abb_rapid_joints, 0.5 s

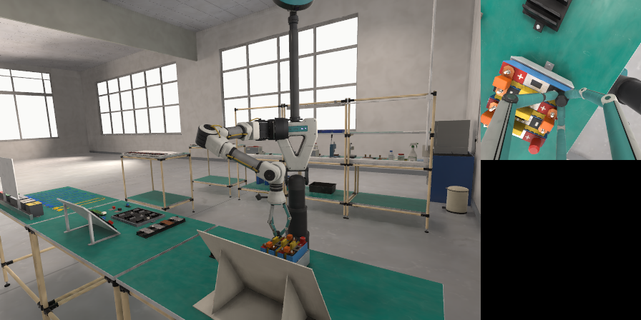R joints 91 42 -119 114 -102 64 107, 383 -132 115, 0 0 -100, -84 54 0, 15, tips 0 -12 198, 12 7 198, -13 8 199. Torso joints 539. Base. Camera 1536 -154 622, -98 -11 -14, -11 99 -4
MoveAbsJ [91.1,42.3,-118.8,113.5,-101.6,64.3,106.6], vmax, fine, tool0;
g_MoveTo 15.3;
Set_thumb [0.0,-12.4,198.0];
Set_index [12.0,7.1,198.2];
Set_middle [-13.3,8.4,198.6];
Set_torso [539.5];
Set_base [0.0,0.0,0.0];

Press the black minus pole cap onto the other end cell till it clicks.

MoveAbsJ [90.1,42.0,-119.0,112.7,-102.3,63.7,106.5], vmax, fine, tool0;
g_MoveTo 18.0;
Set_thumb [0.0,9.3,189.7];
Set_index [-16.1,-8.0,185.4];
Set_middle [17.4,-8.8,183.7];
Set_base [0.0,-0.2,0.0];
